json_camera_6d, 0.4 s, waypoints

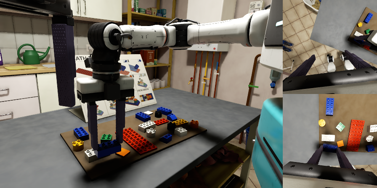R -88 122 474, -3 97 26, 85 -11 51, 57. L -138 23 219, -3 96 26, 32 -24 92, 128. Base. Camera 318, 3 -97 -26
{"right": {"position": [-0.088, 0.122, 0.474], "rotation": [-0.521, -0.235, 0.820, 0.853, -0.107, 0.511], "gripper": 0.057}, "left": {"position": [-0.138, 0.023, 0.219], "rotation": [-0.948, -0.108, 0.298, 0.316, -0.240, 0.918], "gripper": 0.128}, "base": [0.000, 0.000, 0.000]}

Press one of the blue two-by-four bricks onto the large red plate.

{"right": {"position": [-0.065, 0.084, 0.589], "rotation": [-0.551, -0.235, 0.801, 0.834, -0.124, 0.538], "gripper": 0.047}, "left": {"position": [-0.138, 0.023, 0.219], "rotation": [-0.948, -0.109, 0.298, 0.316, -0.239, 0.918], "gripper": 0.128}, "base": [0.000, 0.000, 0.000]}
